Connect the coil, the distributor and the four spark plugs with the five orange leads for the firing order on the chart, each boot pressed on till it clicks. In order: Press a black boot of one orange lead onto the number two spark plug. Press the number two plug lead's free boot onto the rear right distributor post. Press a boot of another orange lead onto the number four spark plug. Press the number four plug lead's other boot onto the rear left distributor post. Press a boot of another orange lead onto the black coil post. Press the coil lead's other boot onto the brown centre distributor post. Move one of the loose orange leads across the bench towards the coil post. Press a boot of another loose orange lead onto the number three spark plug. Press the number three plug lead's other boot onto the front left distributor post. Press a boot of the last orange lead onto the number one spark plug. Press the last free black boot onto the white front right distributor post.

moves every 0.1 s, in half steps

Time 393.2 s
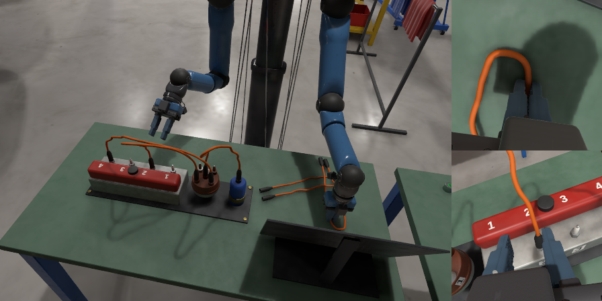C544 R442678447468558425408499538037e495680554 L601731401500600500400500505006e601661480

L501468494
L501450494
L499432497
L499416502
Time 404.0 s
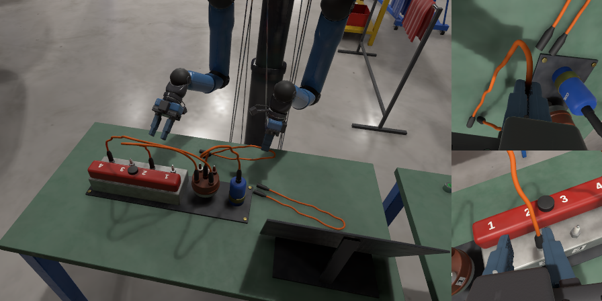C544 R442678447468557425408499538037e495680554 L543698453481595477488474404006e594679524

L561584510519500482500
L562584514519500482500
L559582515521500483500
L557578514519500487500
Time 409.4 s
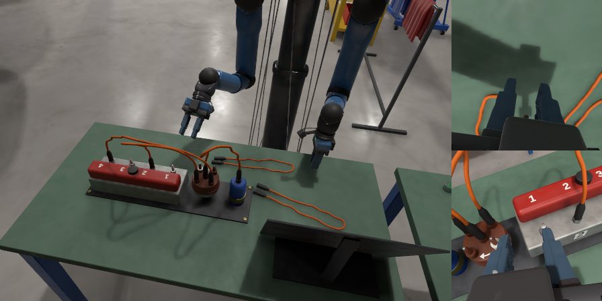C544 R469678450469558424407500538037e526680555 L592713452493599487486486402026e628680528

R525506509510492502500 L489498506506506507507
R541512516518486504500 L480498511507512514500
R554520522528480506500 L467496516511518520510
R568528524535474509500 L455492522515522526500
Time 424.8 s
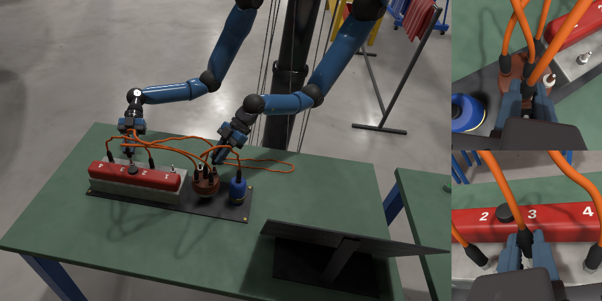C544 R415695443500543410400500500017e487671532 L494689431446571455436500577017e589666502

R502518501504502502500 L502516501503500497500
R502528501 L500524500
R500534500 L500532500
R500536500 L502538501
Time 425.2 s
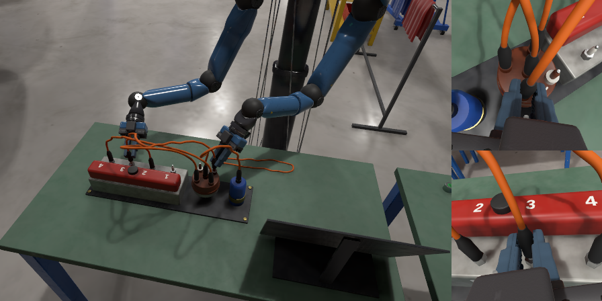C544 R415701443499544410400499501017e487671532 L494694430447572456436500577017e589666502

R500538504 L502538501
R499534502 L502536501
R499534502505500498500 L502532501
R499524502 L502526501
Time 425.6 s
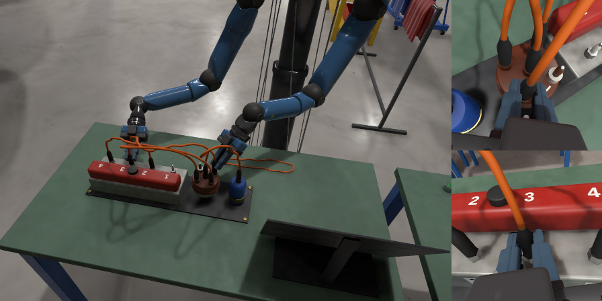C544 R415704443498541409400499501017e486670531 L494697430445570455436500577017e590667503

R499514502 L502514501
R499504502 L502502501
R499496502 L502494501
R501494503 L501492503
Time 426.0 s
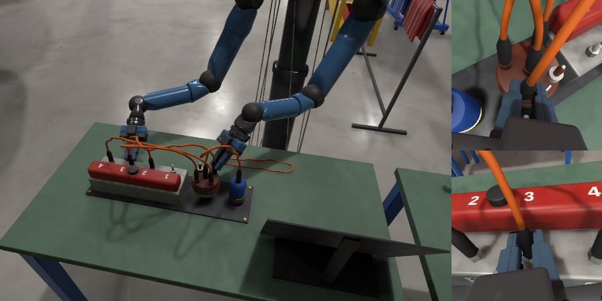C544 R415704443499544410400500501017e487671532 L494698430446572456436500577017e590667503

hold
R500494504
hold
hold
R500498504 L501498503
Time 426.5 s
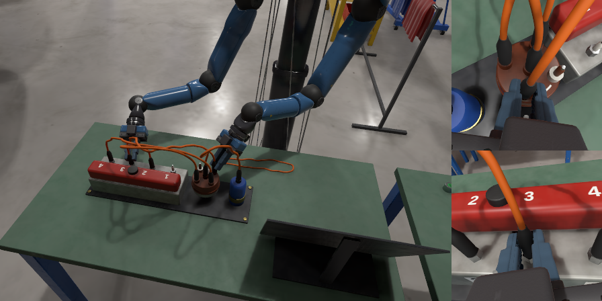C544 R415704443499544410400500501017e487671532 L494697430447573456436500577017e590666502

R500504504500500500510 L501502503499500502510
hold
hold
hold
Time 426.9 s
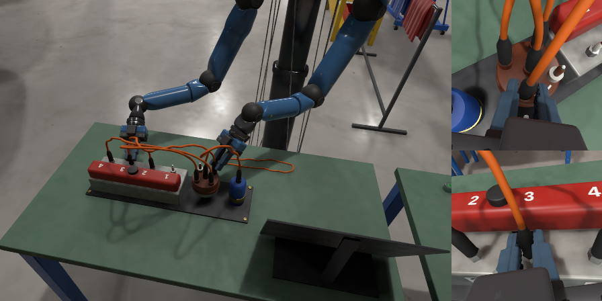C544 R415704443499544410400500501020e487670532 L494698430446572456436500577027e590666502

hold
L502502501
L502500501
R502496505 L505494502
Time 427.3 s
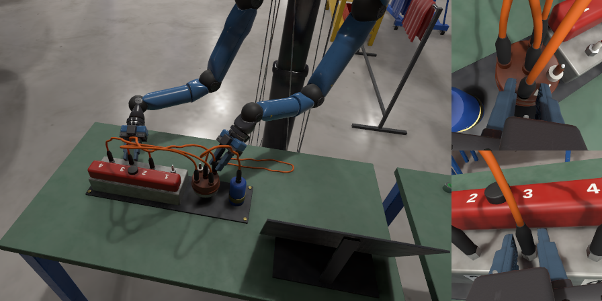C544 R415704443499544410400500501027e487671532 L494698431446572456436500577027e590667503

R502492516 L510488507
R503486532 L518480519
R503480547500500500503 L524472530500500500503
R505474563 L531466542
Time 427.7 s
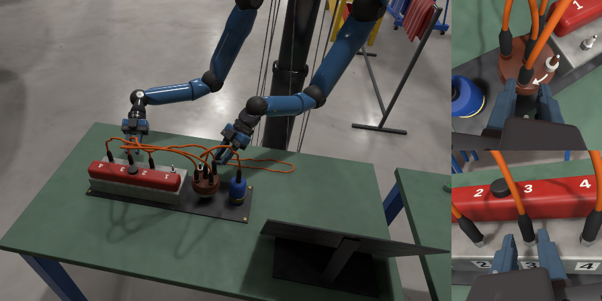C544 R415701452499544410400500501027e489672535 L499693436446572456436500577027e593669505

R506468575504498502507 L536468551497500501507
R501460572511498500500 L540472553495500506500
R495452566515498500503 L542476549491500509510
R488450552518498499500 L538482539491500511500
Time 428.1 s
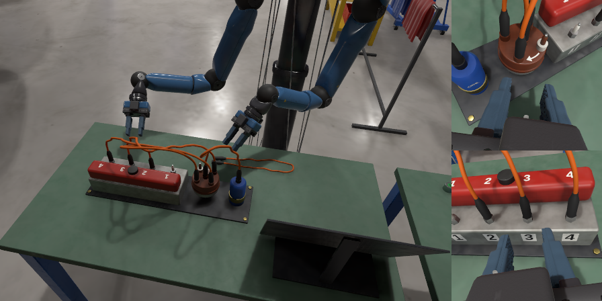C544 R415692467499552415400499500037e491674540 L507686447443567453436500577037e603675514

R486454537521500498500 L532486527491500511500
R486464522518502499500 L522490514494500508500
R491476511512502499500 L512494508496500505500
R494488504 L505498502
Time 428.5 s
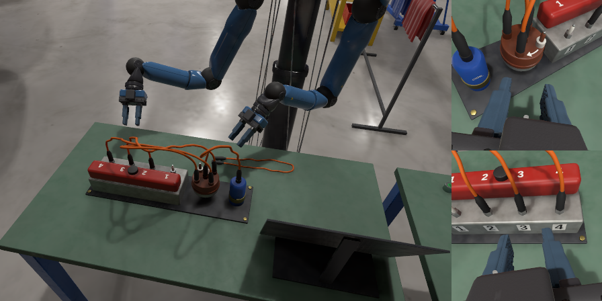C544 R412685472499561421400500502037e487672539 L512685450439562450436500577037e610677519

R497498501502500501500
hold
hold
B499500499
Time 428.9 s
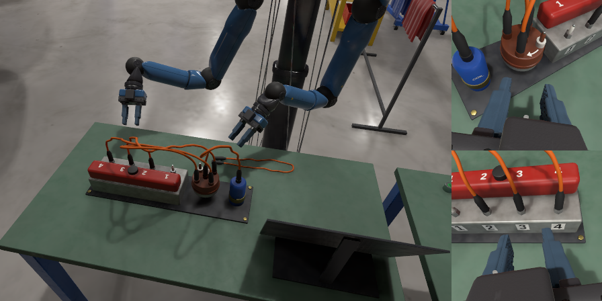C544 R412685472498561421400499502037e487672539 L512685450439562450436500577037e611677519

B496496492
B489490479
B481483465
B475479457
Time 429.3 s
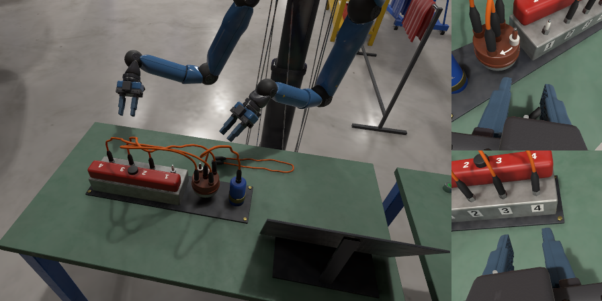C544 R402685491492562422400499510037e482672550 L500685461435562455443500582037e605677522

B474476453
B475478455
B480482463
B488489477
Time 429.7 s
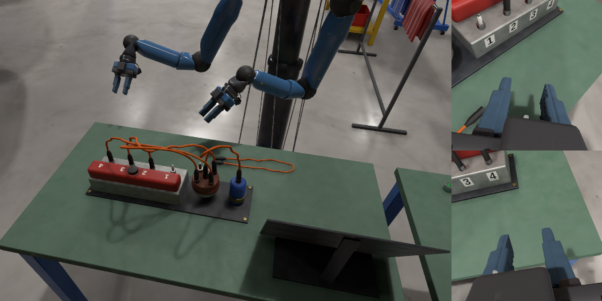C544 R387685528483561422402500522037e475672576 L480684487431562462453501588037e593677532

B496496491
hold
hold
L500500500
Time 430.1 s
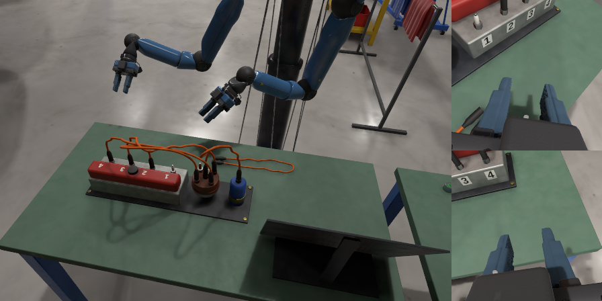C544 R388685527482562423403499522037e474672579 L481685485430562464454500589037e592677533

hold
hold
hold
hold
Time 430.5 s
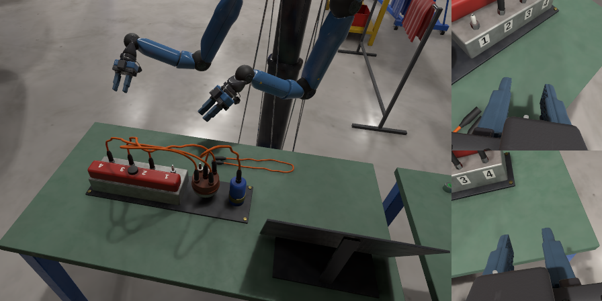C544 R387685529482561423403500522037e474672579 L480685487430562463454500589037e591677533

hold
hold
R509502495504498500500 L506502501504496500500
R521506492509494500500 L514504502511492500500
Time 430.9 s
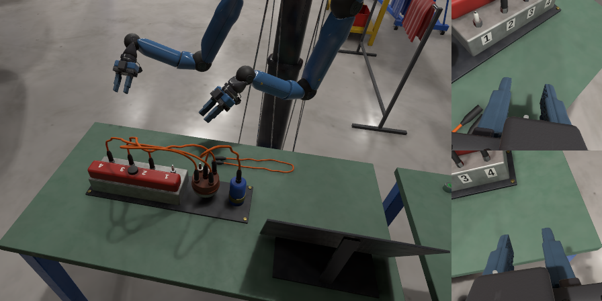C544 R389685527483563424402499521037e475672578 L481685486431563464452498588037e592677533

R539510482516486498500 L529508500522484501500
R558514473524480500500 L541514496530478500500
R576518462532476501500 L553518493539470500500
R588520454538472504500 L564524493548464500500
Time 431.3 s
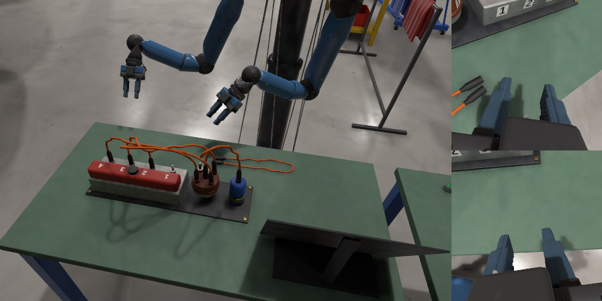C544 R403689520494578437400496505037e478673575 L491688486437571468436476573037e595678533

R592522451538470508500 L570524496550460500500
R594522452536470514500 L570524496552458501500
R593522454535470520500 L571524499552456501500
R591520453533470524500 L571524499552456501500
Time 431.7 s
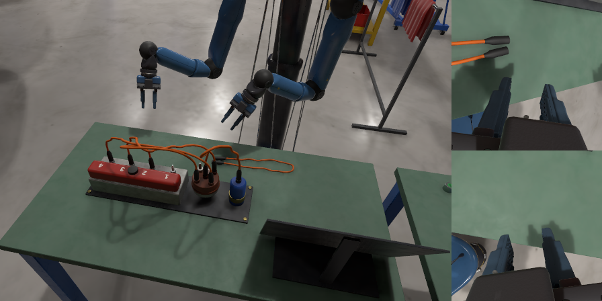C544 R424694510494591460403485479037e488676569 L507694485445581480419453534037e601679534

R590520450532468525500 L573524498554454502500
R588520449532464527500 L574524496554454502500
R588518449533462530500 L574524496554454502500
R587518451533462530500 L573524498554454502500
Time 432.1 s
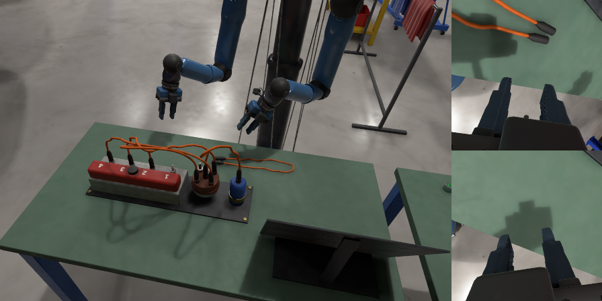C544 R443698499481596481418473449037e498678566 L524699484447585495417447482037e608680537

R585518450533462530500 L572522499551456503500
R585516450534462532500 L571522499551456503500
R586516449534462532500 L571522497553456504500
R584516448534460532500 L571520497553458504500
